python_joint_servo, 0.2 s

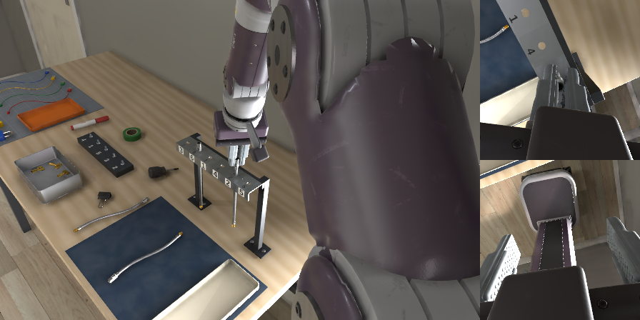R joints -14 8 21 126 0 25 14, 329 -122 384, 0 0 -100, 0 -100 0, 94. L joints -28 52 11 85 0 14 0, 526 -55 274, 27 -14 -95, -46 -89 0, 10. Torso joints 936. Camera 50 316 738, 62 -49 -61, -60 -80 4
right.servo_j([-0.248, 0.141, 0.363, 2.201, 0.000, 0.436, 0.248])
right.gripper.move(0.094)
left.servo_j([-0.484, 0.901, 0.199, 1.481, 0.003, 0.249, 0.000])
left.gripper.move(0.010)
torso.move(0.936)

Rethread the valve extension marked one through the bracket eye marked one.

right.servo_j([-0.249, 0.141, 0.363, 2.201, 0.000, 0.436, 0.249])
left.servo_j([-0.482, 0.803, 0.172, 1.517, 0.005, 0.343, -0.003])
left.gripper.move(0.000)
